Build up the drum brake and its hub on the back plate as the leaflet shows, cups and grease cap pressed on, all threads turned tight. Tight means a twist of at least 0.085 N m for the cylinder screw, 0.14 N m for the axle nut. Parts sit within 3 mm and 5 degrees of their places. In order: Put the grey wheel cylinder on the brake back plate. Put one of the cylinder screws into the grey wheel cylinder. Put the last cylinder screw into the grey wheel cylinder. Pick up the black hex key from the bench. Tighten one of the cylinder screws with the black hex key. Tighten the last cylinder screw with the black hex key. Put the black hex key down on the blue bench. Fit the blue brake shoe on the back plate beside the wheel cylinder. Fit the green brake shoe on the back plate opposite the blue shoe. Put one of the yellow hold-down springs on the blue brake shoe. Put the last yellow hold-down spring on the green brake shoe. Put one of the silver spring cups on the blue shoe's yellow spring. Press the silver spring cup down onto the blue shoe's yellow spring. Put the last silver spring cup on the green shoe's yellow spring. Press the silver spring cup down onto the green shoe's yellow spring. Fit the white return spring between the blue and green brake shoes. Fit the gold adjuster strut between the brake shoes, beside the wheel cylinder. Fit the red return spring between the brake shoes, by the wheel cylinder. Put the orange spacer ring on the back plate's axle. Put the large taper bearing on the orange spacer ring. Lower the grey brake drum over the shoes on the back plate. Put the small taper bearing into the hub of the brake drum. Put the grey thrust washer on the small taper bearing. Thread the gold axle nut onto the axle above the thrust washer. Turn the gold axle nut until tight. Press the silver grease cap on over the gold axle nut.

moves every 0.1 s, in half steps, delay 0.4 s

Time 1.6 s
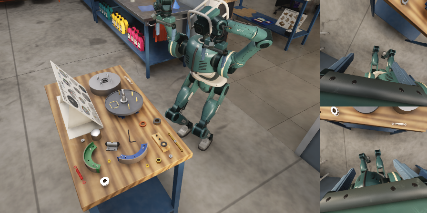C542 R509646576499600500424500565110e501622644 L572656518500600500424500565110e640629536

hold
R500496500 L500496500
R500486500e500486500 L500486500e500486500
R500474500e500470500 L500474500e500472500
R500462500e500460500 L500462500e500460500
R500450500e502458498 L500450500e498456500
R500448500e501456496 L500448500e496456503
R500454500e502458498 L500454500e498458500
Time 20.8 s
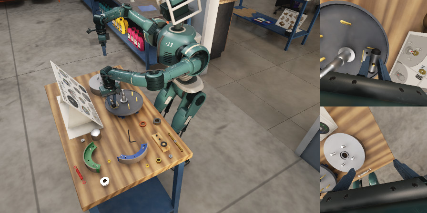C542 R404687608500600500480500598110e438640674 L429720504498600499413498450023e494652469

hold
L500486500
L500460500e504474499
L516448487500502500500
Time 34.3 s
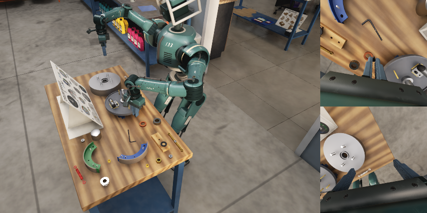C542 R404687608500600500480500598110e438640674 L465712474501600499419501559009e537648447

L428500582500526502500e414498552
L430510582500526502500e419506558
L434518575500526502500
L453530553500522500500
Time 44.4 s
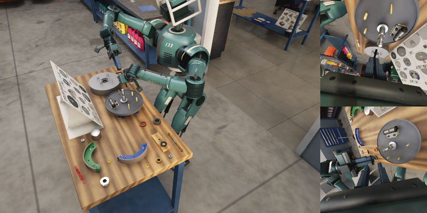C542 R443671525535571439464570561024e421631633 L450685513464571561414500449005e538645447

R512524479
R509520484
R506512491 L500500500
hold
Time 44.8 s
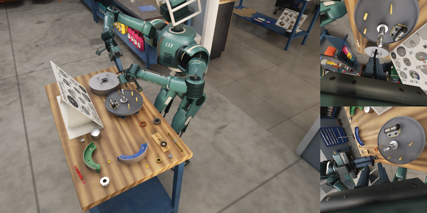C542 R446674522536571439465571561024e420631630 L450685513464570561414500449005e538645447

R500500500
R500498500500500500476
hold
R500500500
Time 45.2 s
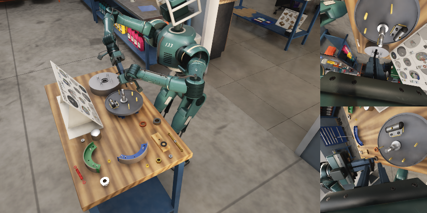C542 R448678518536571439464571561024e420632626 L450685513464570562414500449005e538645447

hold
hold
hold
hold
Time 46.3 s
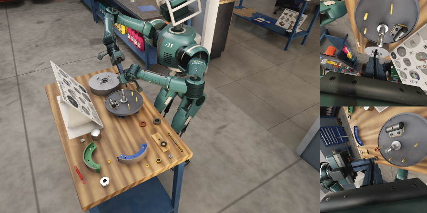C542 R448678518536571439464571561005e420632626 L450685513464570561414500449007e538645447

L505492493
L512476479
L523468461496500499500
L535472447491500494500e540486499
R495506495505500503500 L545488435484500489500e541484501
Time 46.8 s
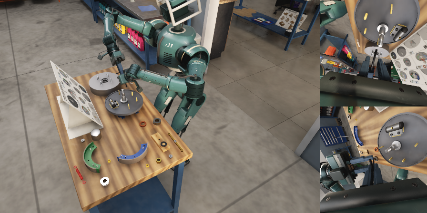C542 R448678518536571439464571561005e420632626 L450685513464570561414500449023e538645447

R487516484516502509500 L555504423475500484500
R481528473532502517500 L561516414470500483500
R476536468543500525500 L563518411468500481500
R472538469548500528500e540454385 L563516411468502481500
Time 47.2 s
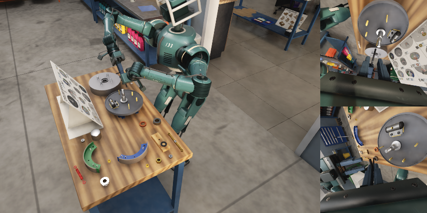C542 R448679518536571439464571561005e420632626 L456679504466574558414500449023e544643446

R473538472550502529500 L563516413468502481500
R473536472548502528500 L565516413468500479500
R474538470543502525500 L565516411466500480500e533500504
R479536473532500519500 L563514413468500481500e531502504
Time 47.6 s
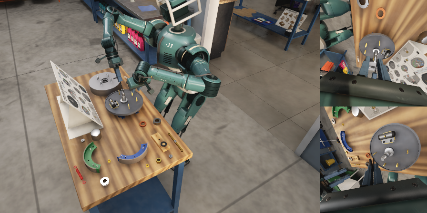C542 R443685512524588459456547576005e423626612 L469682486476588540414500449023e554643447

R484534481523500514500 L562514415468500481500e531504504
R490524490514500510500 L554512427472500483500
R495512497 L541508444479500488500
L526504463486500492500
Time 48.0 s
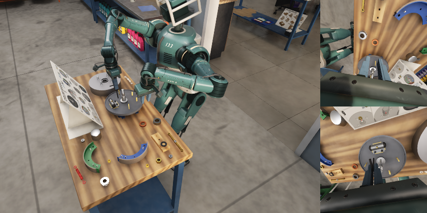C542 R438693506506599491452511587005e433622587 L483685467489598519414500449023e562643447

R500500500
L502500498
hold
hold
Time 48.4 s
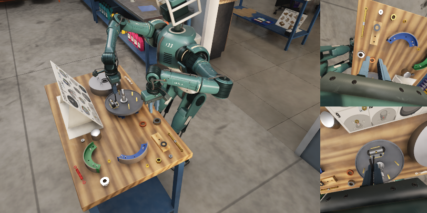C542 R436697504501600500451500587005e438626577 L494687453499600503414501449023e568645448

R500508500
R502516500500500502500
R502518500
R500516500
R498510500
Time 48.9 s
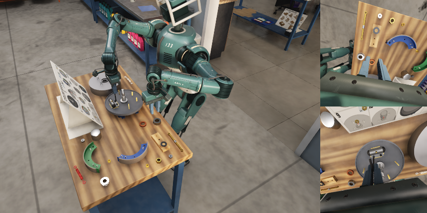C542 R436697504501600500451500587005e438626577 L494687452500600501414500449023e568645448

R500504500
hold
hold
R500504500
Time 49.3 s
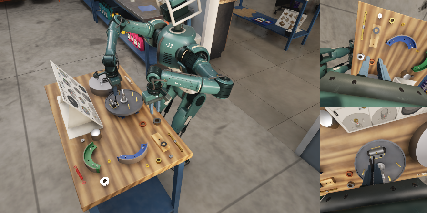C542 R436700504500600500451500587005e438627577 L494687452500600501414500449023e568645448

R500506502
R500508502
R500506500
R500508500
R500510500
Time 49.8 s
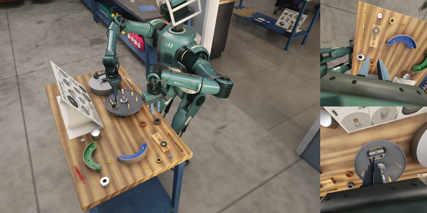C542 R436701504500600500451500587005e437627577 L494687452500600501414500449023e568645448

hold
hold
R500510500500488500500
R500510500500482500500
R500510500500508498500
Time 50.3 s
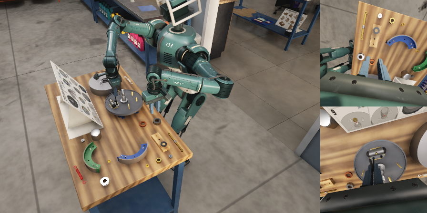C542 R436702504500600500451500587005e437628577 L495687452500600501414500449023e568645448

R500510500500536498500
R500510500500520500500
R500510500500490500500
R500510500500484500500
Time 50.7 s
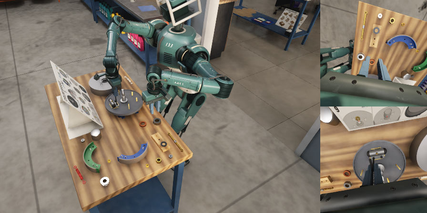C542 R436702504499600500446500584005e437628577 L495687452500600501414500449023e568645448

hold
hold
R500502500
R500492498
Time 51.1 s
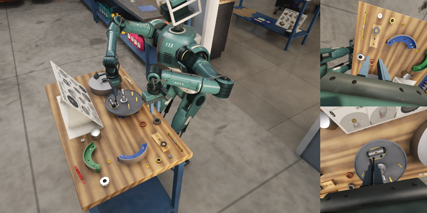C542 R436702504500600500453500588005e437628577 L495687452500600501414500449023e568645448

R500480498e506488501
R500472500e507484503
R500482502e504490501
R498494500e502496500
hold
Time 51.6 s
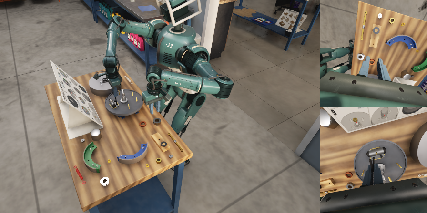C542 R436702504500600500452500587005e437628577 L494687452500600501414500449023e568645448

hold
hold
R502506500
R502512502
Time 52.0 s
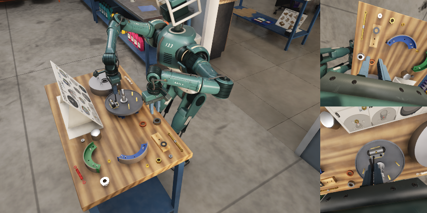C542 R436698504500600500452500588005e438626577 L494687452500600501414500449023e568646448

R500514502
R500512500
R500508500
hold
hold
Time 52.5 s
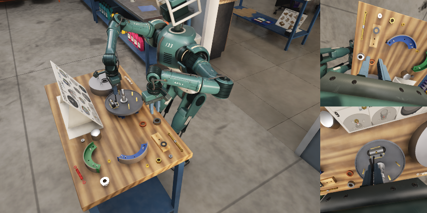C542 R436699504500600500452500587005e438626577 L494687452500600501414500449023e568645448

R500500500
hold
R500504500
R500508500
R500508500
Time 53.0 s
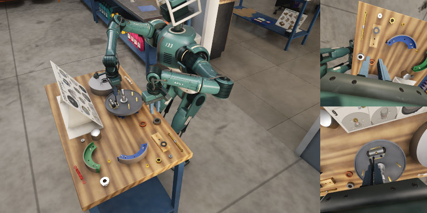C542 R436701504500600500452500588005e437627577 L494687452500600501414500449023e568645448

R500506500
R500508500
R500510500
hold
hold
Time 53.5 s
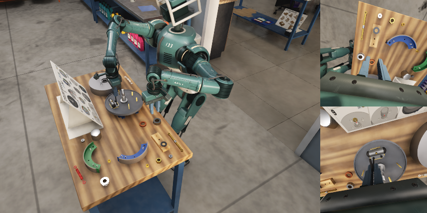C542 R436702504500600500452500588005e437627577 L494687452500600501414500449023e568645448

R500510500500488500500
R500510500500482500500
R500510500500508498500
R500510500502536498500
